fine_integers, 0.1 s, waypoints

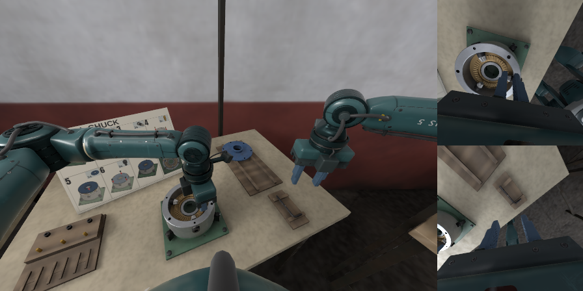R 391 -232 201, 0 0 -100, -10 -100 0, 46. L 353 54 138, 0 0 -100, -91 -41 0, 13. Base. Camera 116 2 523, 80 2 -60, 2 -100 0
39086,-23173,20131,31334,-1516,55,4644,35251,5436,13768,-26363,17073,44,1279,0,0,0

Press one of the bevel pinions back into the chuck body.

39059,-23259,20109,31377,-1393,-22,4564,32056,5298,13852,-30465,7568,29,1279,-5,-3,0
